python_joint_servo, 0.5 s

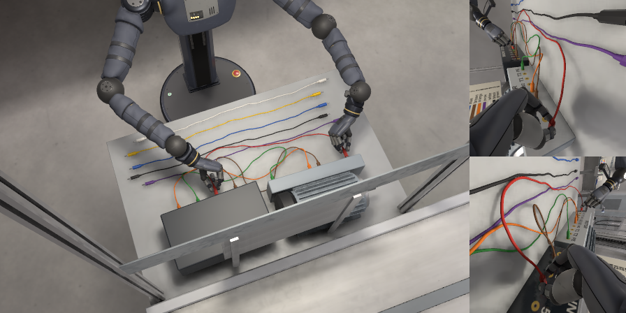R joints 74 37 -80 71 90 -36 -84, 735 -166 63, 74 -8 -67, -2 99 -14, 2, tips 14 34 125, 16 58 126, 7 44 67, -10 42 59, -22 40 54. L joints 62 38 -46 51 95 -57 -119, 753 331 62, 74 6 -67, 4 99 14, 1, tips 12 -35 124, 16 -58 125, 6 -43 67, -10 -42 60, -21 -41 54. Torso joints 675. Base. Camera 1278 -254 1688, -36 11 -93, 33 94 -2
right.servo_j([1.293, 0.643, -1.394, 1.243, 1.575, -0.623, -1.468])
right.gripper.move(0.002)
right.move_thumb(0.014, 0.034, 0.125)
right.move_index(0.016, 0.058, 0.126)
right.move_middle(0.007, 0.044, 0.067)
right.move_ring(-0.010, 0.042, 0.059)
right.move_little(-0.022, 0.040, 0.054)
left.servo_j([1.081, 0.667, -0.796, 0.890, 1.655, -1.003, -2.080])
left.gripper.move(0.001)
left.move_thumb(0.012, -0.035, 0.124)
left.move_index(0.016, -0.058, 0.125)
left.move_middle(0.006, -0.043, 0.067)
left.move_ring(-0.010, -0.042, 0.060)
left.move_little(-0.021, -0.041, 0.054)
torso.move(0.675)
base.move(0.000, 0.000, 0.000)

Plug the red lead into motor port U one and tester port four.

right.servo_j([1.285, 0.597, -1.365, 1.149, 1.644, -0.661, -1.572])
right.gripper.move(0.000)
right.move_thumb(0.016, 0.040, 0.124)
right.move_index(0.017, 0.052, 0.125)
right.move_middle(0.007, 0.044, 0.066)
right.move_little(-0.021, 0.041, 0.053)
left.servo_j([1.107, 0.627, -0.798, 0.808, 1.651, -1.010, -2.111])
left.gripper.move(0.000)
left.move_thumb(0.014, -0.039, 0.123)
left.move_index(0.017, -0.054, 0.124)
left.move_middle(0.006, -0.044, 0.067)
